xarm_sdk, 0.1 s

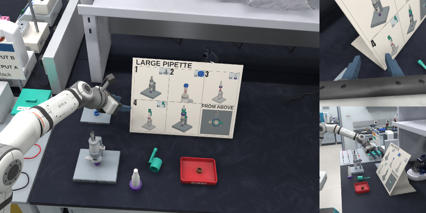R 730 -177 142, 58 -47 -67, -63 -77 -1, 53. Camera -37 -391 977, 68 7 -73, 16 -98 6
arm.set_servo_cartesian([730.3, -176.7, 141.6, -179.3, -48.0, -39.8])
arm.set_gripper_position(407)

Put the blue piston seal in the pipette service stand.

arm.set_servo_cartesian([746.9, -130.7, 125.9, -179.4, -48.6, -36.2])
arm.set_gripper_position(419)
